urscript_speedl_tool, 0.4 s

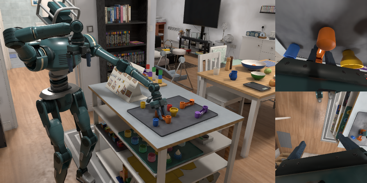R -301 348 1202, 0 100 0, 60 0 80, 110. L 177 755 1406, 29 87 -40, 81 -1 58, 25. Base. Camera 779, 0 38 93, 100 -1 0

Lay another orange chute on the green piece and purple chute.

speedl(in_tool([0.000, 0.000, 0.000, 0.00, 0.00, 0.00]), a=5) # right
rq_move(0) # right
speedl(in_tool([-0.042, 0.021, -0.110, -0.03, 0.02, -0.08]), a=5) # left
rq_move(226) # left
set_base([0.000, 0.000, 0.000])
